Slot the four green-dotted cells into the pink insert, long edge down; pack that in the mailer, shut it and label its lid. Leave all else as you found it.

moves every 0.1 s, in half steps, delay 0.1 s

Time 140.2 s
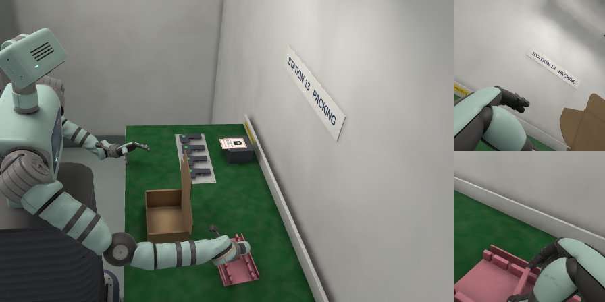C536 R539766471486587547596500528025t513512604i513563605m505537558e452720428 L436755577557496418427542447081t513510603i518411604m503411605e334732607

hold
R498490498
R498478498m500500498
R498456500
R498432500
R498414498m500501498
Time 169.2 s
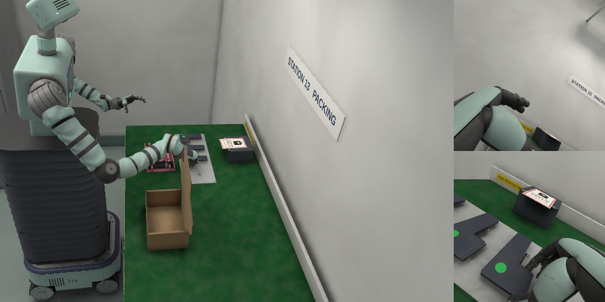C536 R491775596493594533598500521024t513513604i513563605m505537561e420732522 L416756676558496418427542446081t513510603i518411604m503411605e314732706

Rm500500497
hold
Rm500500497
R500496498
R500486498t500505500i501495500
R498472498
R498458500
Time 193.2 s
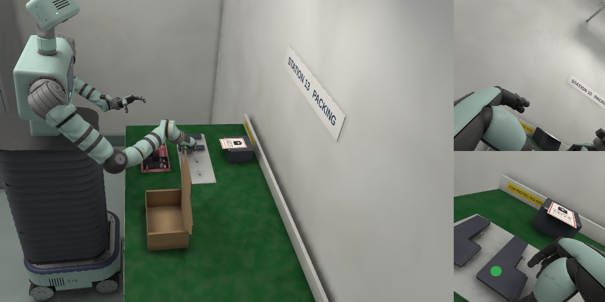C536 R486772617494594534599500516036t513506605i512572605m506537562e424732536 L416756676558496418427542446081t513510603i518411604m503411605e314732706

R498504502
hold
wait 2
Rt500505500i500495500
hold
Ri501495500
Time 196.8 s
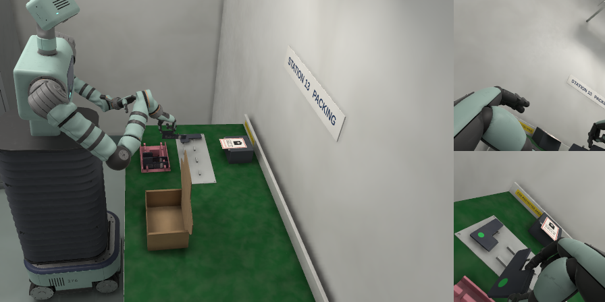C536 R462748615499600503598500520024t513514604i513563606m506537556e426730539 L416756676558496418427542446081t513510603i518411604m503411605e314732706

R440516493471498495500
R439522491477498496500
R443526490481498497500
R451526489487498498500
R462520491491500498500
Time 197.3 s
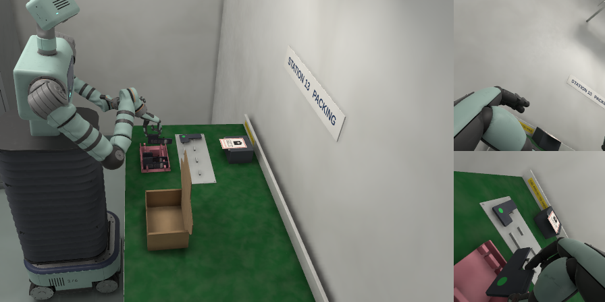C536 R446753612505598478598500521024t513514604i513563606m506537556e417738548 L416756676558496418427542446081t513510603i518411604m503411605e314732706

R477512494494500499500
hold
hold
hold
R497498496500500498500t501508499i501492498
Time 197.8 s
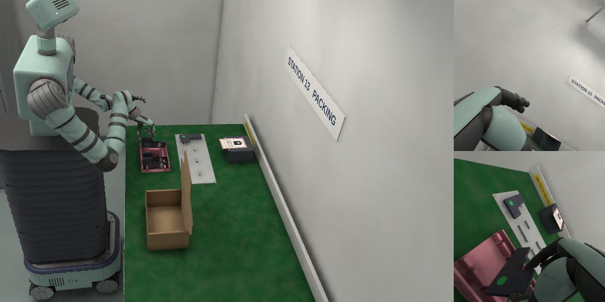C536 R441756611505596474598500522024t513514604i513563606m506537556e412742549 L416756676558496418427542446081t513510603i518411604m503411605e314732706

R495502497499500494500i501491498m500500498
R495504497497498493500t501509499i501490498e511494494
R495506497495498493500i500491499
R495508495495500493500m500501498
R495508497497500493500
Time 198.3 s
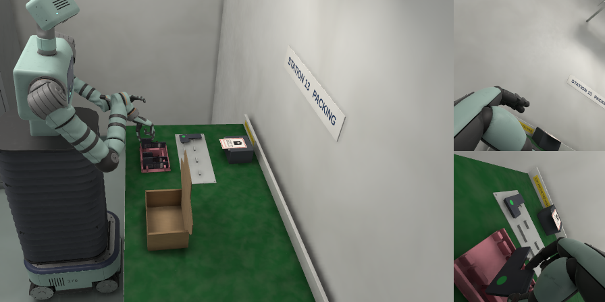C536 R441758611510595471597496523024t513514604i513563605m506537554e413741548 L416756676558496418427542446081t513510603i518411604m503411605e314732706

R498506498497500496500
R498508500496500499500
R498508502494500499500
R497506505491500498500
R497506505491500498500
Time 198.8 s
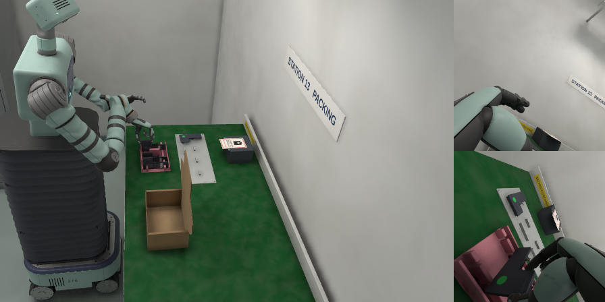C536 R440761611513593467597494523024t513514604i512563606m506538553e413741548 L416756676558496418427542446081t513510603i518411604m503411605e314732706

R496508503494498499500
R498508500494500501500
R498508500494500501500
R498508500
R500508498
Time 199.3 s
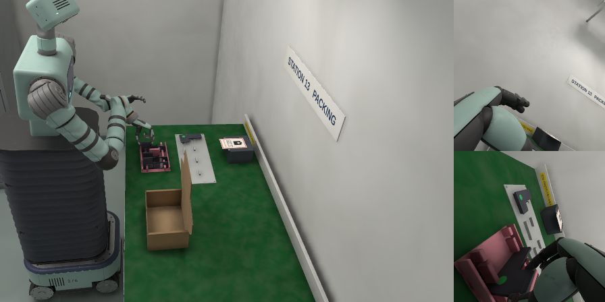C536 R440764612514591460597496524024t513513604i512562606m506538553e412742551 L416756676558496418427542446081t513510603i518411604m503411605e314732706

R500506498
R498500498500500502500
Rt500510499
hold
hold
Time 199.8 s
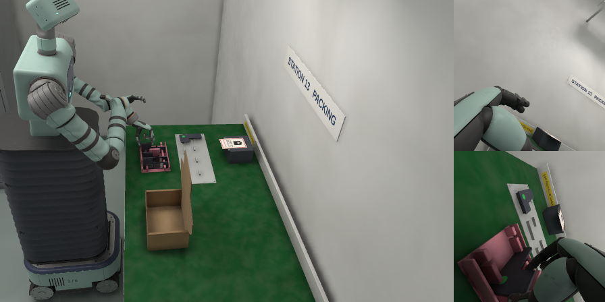C536 R440765612513591460597496524024t513514604i512563606m506538553e413741551 L416756676558496418427542446081t513510603i518411604m503411605e314732706

hold
hold
R498500498
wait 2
Rt500507499i502492498
Rt500503500i501496500
Rt500499500i500501500
Rt500499500
Rt500498500i500502500
Rt500498500i500502500
Rt500495500i500505500
Rt500493500i500508500m500499504
Rt500495500i500506500m500498506
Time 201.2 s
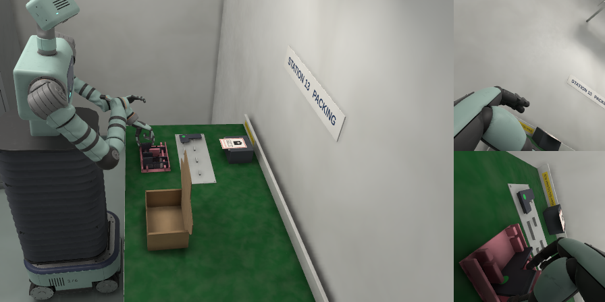C536 R440765612513591460597496524030t512510605i512568606m506538553e413741551 L416756676558496418427542446081t513510603i518411604m503411605e314732706

Rm500498506
Ri501500500m500500505
R500486498t501500500m500501504e500498502
R500472498e491504508
R502454500502500500500e475512517
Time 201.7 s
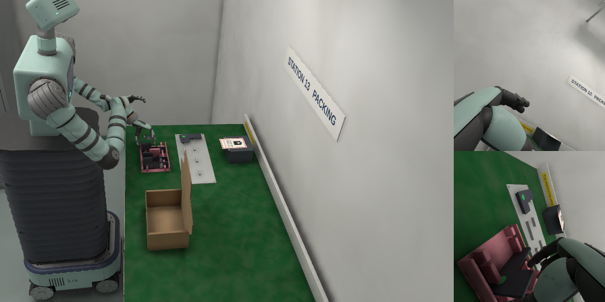C536 R440764612513591460597496524036t512506605i513572606m506537561e413741551 L416756676558496418427542446081t513510603i518411604m503411605e314732706

R507438503504500501500e459520530
R529450511515500503500e501498516
R555478520528500507500e566462483
R570494525534500510500e591440462
R574500527537500511500e580436458
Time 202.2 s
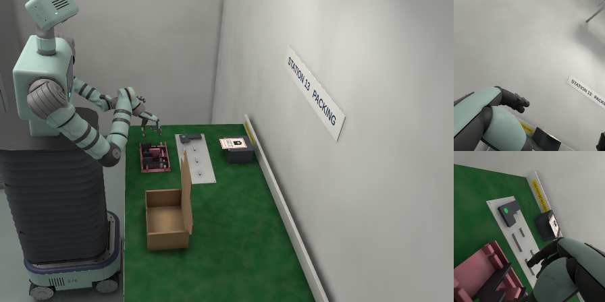C536 R448754617509596474597497524036t513506605i513572606m506537562e414740554 L416756676558496418427542446081t513510603i518411604m503411605e314732706

R574502527537498511500e562446462
R572502527538498509500e543458469
R572502527538500509500e530470476
R572504527538500509500e521476484
R573510529538498509500
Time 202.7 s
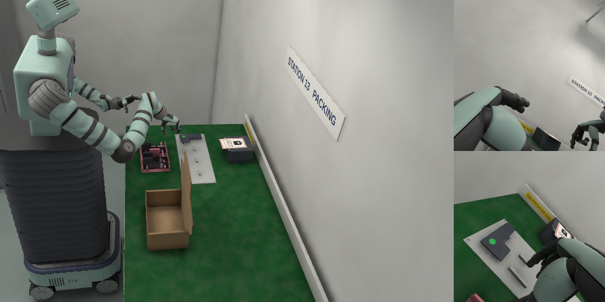C536 R469756626499600507597499523036t513506605i513572606m506537562e429727546 L416756676558496418427542446081t513510603i518411604m503411605e314732706

R573514529538498509500
R554530528530500509500
R532546529521500504500
R514544522
R502534512504500499500
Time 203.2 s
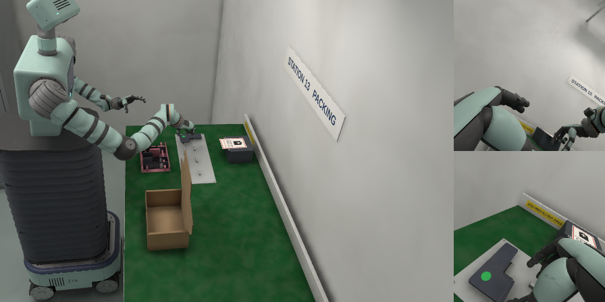C536 R483764635491594532597500524035t513506605i513572606m506537562e431725548 L416756676558496418427542446081t513510603i518411604m503411605e314732706

R497520505
hold
hold
hold
R498504500
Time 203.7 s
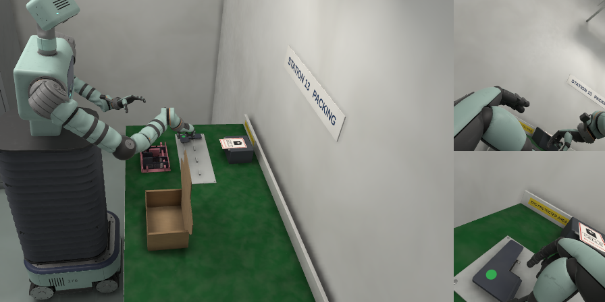C536 R483768637492594533597500525035t513506605i513572606m506537562e429726550 L416756676558496418427542446081t513510603i518411604m503411605e314732706

R498512502
R499518504
R497524507502500500500
R495522507
R496514503
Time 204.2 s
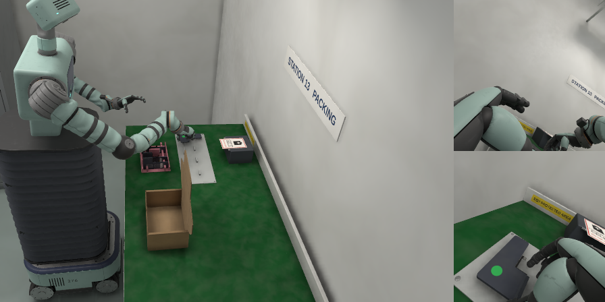C536 R483773638492594534597500524035t513506605i513572606m506537562e428727552 L416756676558496418427542446081t513510603i518411604m503411605e314732706

R498504500
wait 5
R500496498
hold
hold
hold
Rt500505500i500497500
hold
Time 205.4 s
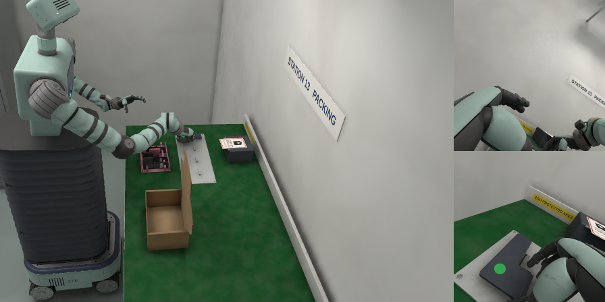C536 R483775639492594534597500524035t513506605i513572606m506537562e428728553 L416756676558496418427542446081t513510603i518411604m503411605e314732706

Ri500496500
Rt500504500i500496500
Rt500504500i500496500
Ri500495500
Rt500504500i500495500
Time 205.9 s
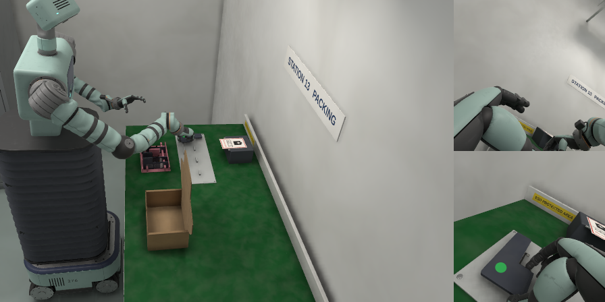C536 R483775639492594534597500524026t513513605i513566606m506537562e428728553 L416756676558496418427542446081t513510603i518411604m503411605e314732706

Rt500504500i500494500
Rt500502499i500497499
Rt500507499i500493499m500500498
Rm500500497
Rt500508499
Ri501493499m500500497
Rm500500497
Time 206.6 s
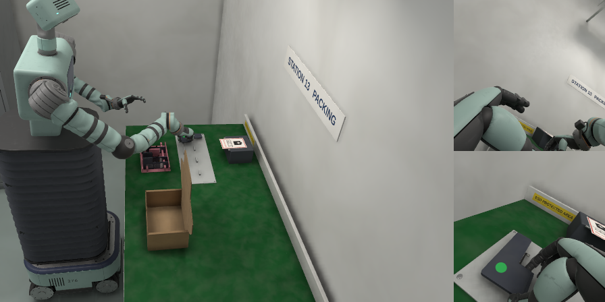C536 R483775639492594534597500524024t513514604i512563606m506537559e428728553 L416756676558496418427542446081t513510603i518411604m503411605e314732706

hold
R498490498
R498478498t500506500i500494499m500500498
R500462498
R499450496t500505499
R497442494502500502500i501495499e514484487
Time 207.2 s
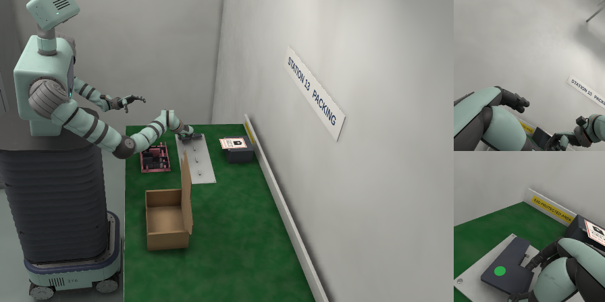C536 R483770639492594534597500524024t513514605i512563605m506537556e428727552 L416756676558496418427542446081t513510603i518411604m503411605e314732706

R493436495509500502500m500500501e513484481
R488436492517500503500
R479440486525500505500
R465448478519500504500
R450456473500500500500
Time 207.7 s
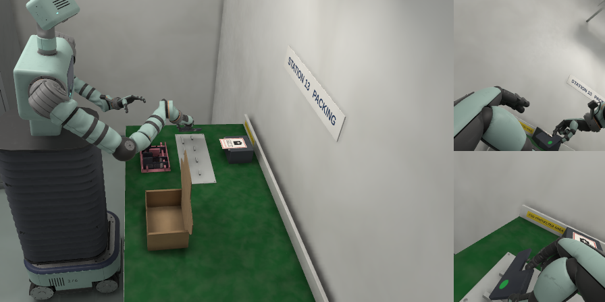C536 R480754638489589545597499524024t513514604i513563605m506537556e430725545 L416756676558496418427542446081t513510603i518411604m503411605e314732706

R444470474481500496500
R449482479470502493500
R454490482464502493500
R458494482462500493500
R460496481464500493500
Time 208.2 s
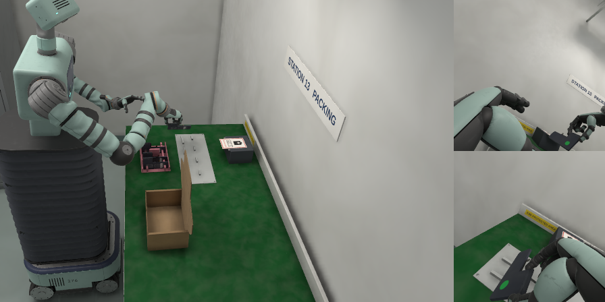C536 R467748631494595530597499523024t512514604i513563605m506537556e429726543 L416756676558496418427542446081t513510603i518411604m503411605e314732706

R458496482464500493500e506494529
R455498480462500493500
R452502481462502493500
R448508483466502492500
R444516484470500493500e482516526
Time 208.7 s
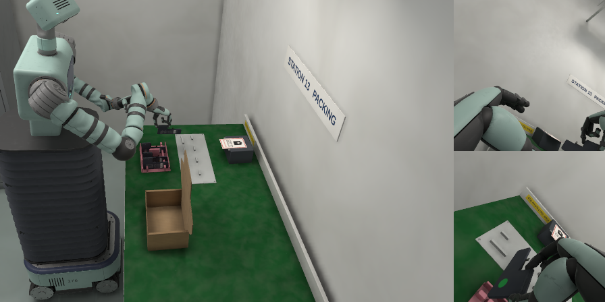C536 R456748625500600496597500522024t512514604i513563605m506537556e429727550 L416756676558496418427542446081t513510603i518411604m503411605e314732706

R442522487477500494500e493504516
R447526488483500495500e498500511
R453524491487500496500e501496508
R466520492490500500500e505492507
R478510494494500501500e505492505
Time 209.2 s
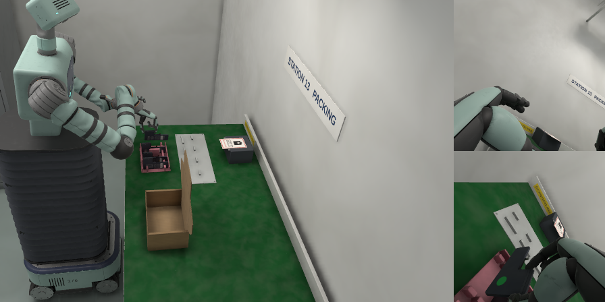C536 R442754621506597477597499522024t512514604i513563605m506537556e426729554 L416756676558496418427542446081t513510603i518411604m503411605e314732706

R489502496e503496504
hold
hold
R500498498500500498500t501507499i500494499
R497500496497500496500t502509499i501492499m500500499e505496503
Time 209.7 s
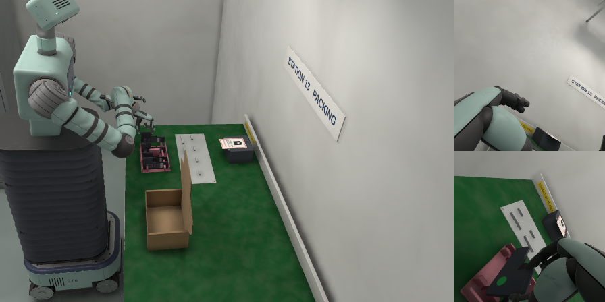C536 R439756621506596474598500522024t512514604i513563605m506537556e427728554 L416756676558496418427542446081t513510603i518411604m503411605e314732706

R497504494497502494500m500500498e509492502
R497506496497502493500t501509499e507492503
R497506496497502493500i500491499m500500498
R495508497497500493500m500501498e503494504
R495508497497500494500e505494505
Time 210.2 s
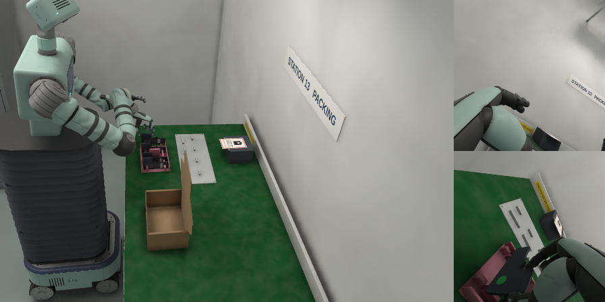C536 R439758620510595471598496521023t514514604i513564605m506537554e428727555 L416756676558496418427542446081t513510603i518411604m503411605e314732706

R498508498498500498500
R498508500496500501500
R498508502490500500500e501492518
R497508505487500498500e505486526
R497508505489500498500e506486521
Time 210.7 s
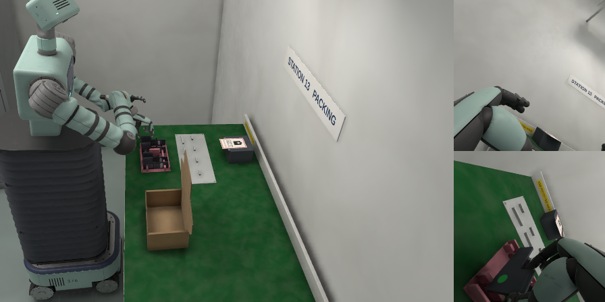C536 R438761620513593466597494522024t514514604i512563605m506538553e429725558 L416756676558496418427542446081t513510603i518411604m503411605e314732706

R498508502492500500500e505490515
R500508500494500501500t499509499i502492499e502492512
R498508498e503492507
R498508498500500502500e503494504
R500508498e502498502
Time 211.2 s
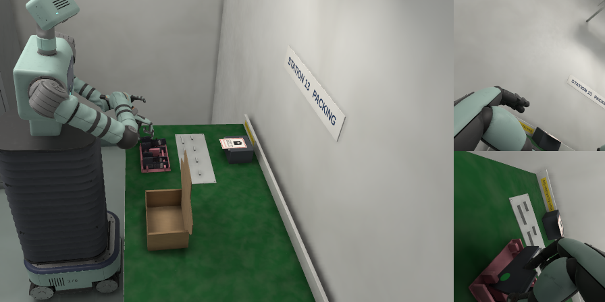C536 R438764621514590459597495522025t514513604i512563605m506538553e430722562 L416756676558496418427542446081t513510603i518411604m503411605e314732706

Rt497510499
R500496498
hold
hold
hold
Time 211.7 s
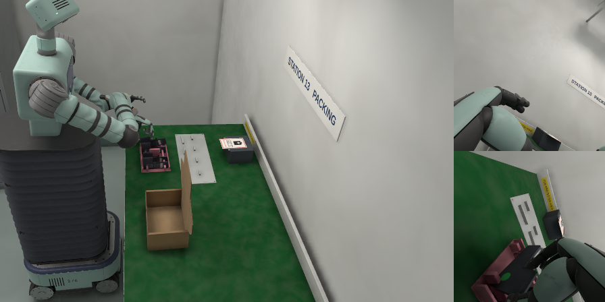C536 R438765621514590460597495522025t514512605i512562605m506538553e430722562 L416756676558496418427542446081t513510603i518411604m503411605e314732706

hold
Rt496510498
hold
R498490498t496508499i502494500
R498482498t499507499m500499501e513478506
R498474498i501494499e524456510
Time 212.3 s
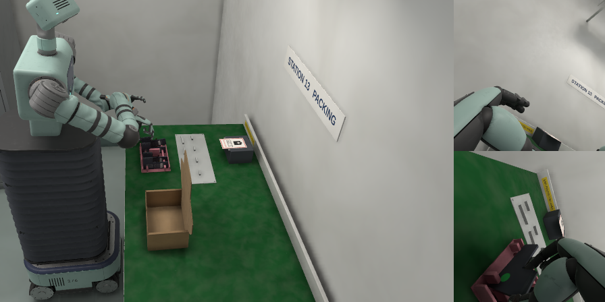C536 R438764622513590460598495522025t511513604i513563605m506538553e431721562 L416756676558496418427542446081t513510603i518411604m503411605e314732706

R497470496i501494499m500499502e529446513
R497472496e525452512
R500478498t501506499i500495499m500500502e516464511
R500484498
Rt502505500
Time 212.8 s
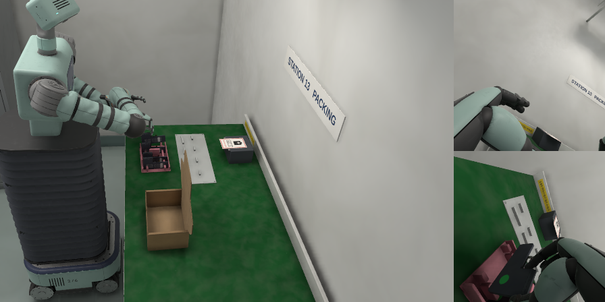C536 R438758621513591460597496522024t510514604i513563606m506537555e437709565 L416756676558496418427542446081t513510603i518411604m503411605e314732706

hold
R498498498
Rt501508499i501493499
R500500498499502504500t501509499i501492499m500500499
R500502500497504507500e501496504
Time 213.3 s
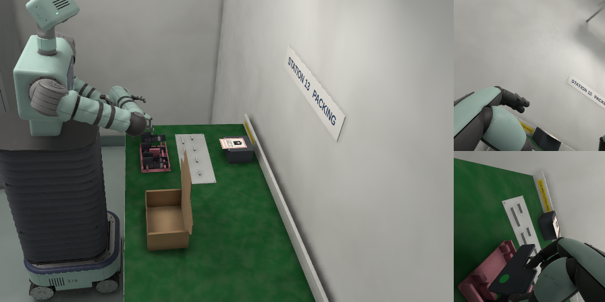C536 R438757621513591460598496522024t512513605i513563605m506537556e437708565 L416756676558496418427542446081t513510603i518411604m503411605e314732706

R498506500498504509500t501509499i500491499m500500498
R498508500500504510500e498500502
R498508500500504508500m500501498e500498502
R500506498e500500502
R500508498e498502500
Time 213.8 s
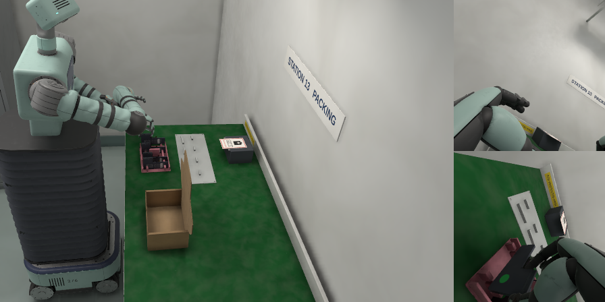C536 R438760622504590457598504518024t512514604i513563606m506537554e437708566 L416756676558496418427542446081t513510603i518411604m503411605e314732706

R500508498e498502500
R497508496500500502500e498504500
R497508496e498506498
R500508498e498506498
R500510498500500502500e498504500
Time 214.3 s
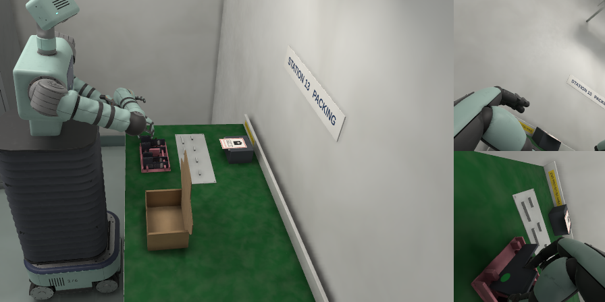C536 R438763622503590457598505518024t512513605i512563606m506538553e437709566 L416756676558496418427542446081t513510603i518411604m503411605e314732706

R500510498e500502500
R502508498500500502500i501494499e500502500
R502508498e500502500
R502506498e498502500
R500498498500500502500e500502498
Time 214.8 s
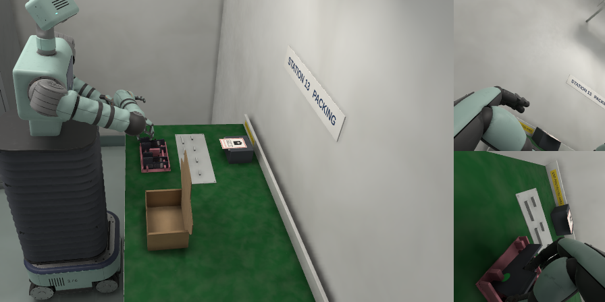C536 R438765622503590457598505518026t514510605i512560605m506538553e437709566 L416755676558496418427542446081t513510603i518411604m503411605e314732706

hold
R502498498
hold
hold
hold
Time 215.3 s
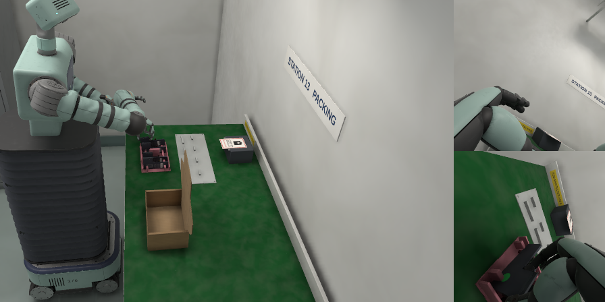C536 R438765622503591458598505518026t514511605i512560605m506538553e437709566 L416756676558496418427542446081t513510603i518411604m503411605e314732706

R502490498t498511499i502496500
R502482498t498510499i502497500m500500501e509474506
R500474498m500499501e514456512
R498468498t499508499i501497500m500499502e517448513
R498470498e512454512
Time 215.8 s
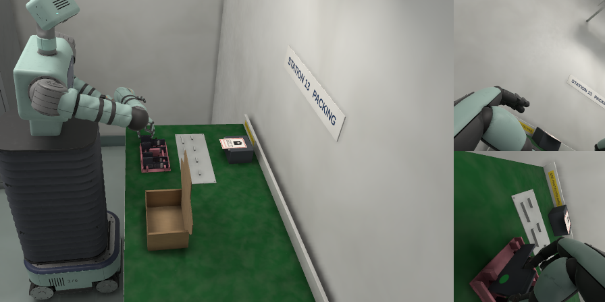C536 R438761622503591458598506518025t511513605i513563605m506538554e439703567 L416756676558496418427542446081t513510603i518411604m503411605e314732706

R500476498t501506499i500495499e508466509
R500484498m500500501
Rm500500501
hold
Rm500500501
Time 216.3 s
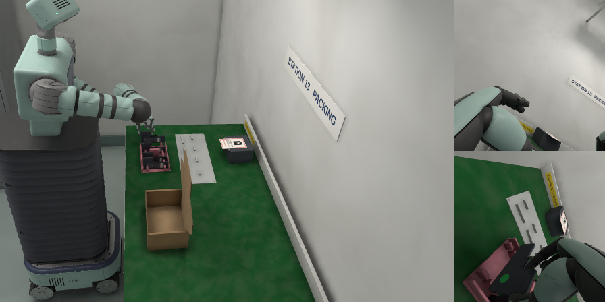C536 R438757622502591458598506518024t512514604i513564605m506537555e441696569 L416756676558496418427542446081t513510603i518411604m503411605e314732706

Rt501507499i500493499
R498502498500502500500t502509499i501491499m500500499
R500506498
R500508498500502502500i501491499m500500498
R500508498t501509499m500501498
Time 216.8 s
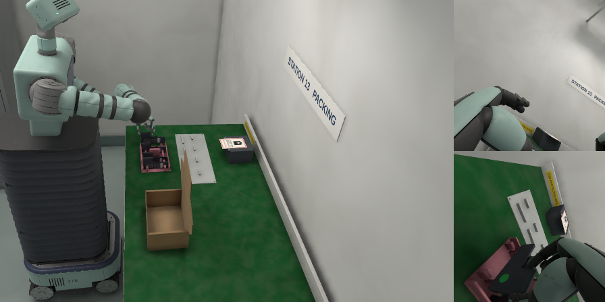C536 R439759622501590457598507517024t513514604i513563606m506537555e441696569 L416756676558496418427542446081t513510603i518411604m503411605e314732706

R500508498
R497508496502500500500
R497508496502500502500
R499508496504500501500
R501508496504500501500
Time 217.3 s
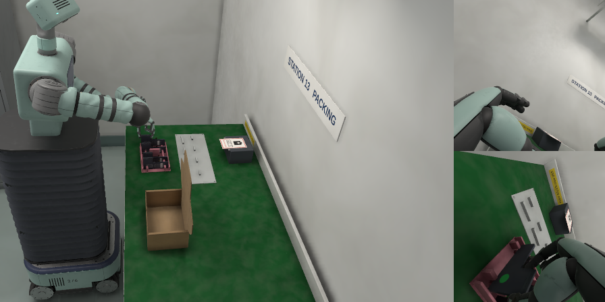C536 R439762622500591458598508517024t513514604i513563606m506538553e440699568 L416756676558496418427542446081t513510603i518411604m503411605e314732706

R499508496505500503500
R499508496
R499508496502500502500
R498508498
R498506498
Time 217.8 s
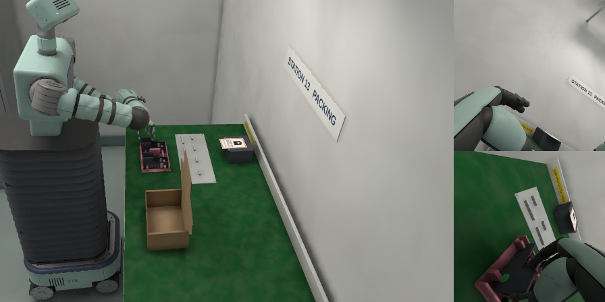C536 R439765621498592461598509517024t512514604i513563606m506538553e440702566 L416756676558496418427542446081t513510603i518411604m503411605e314732706

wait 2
Rt501508499i500492499
Rt501504500i500496500
Rt500499500i500501500
Rt500499500
Rt500498500i500502500
Rt500498500i500502500
Rt500496500i500504500
Rt500493500i500508500m500499504
Rt500494500m500500505
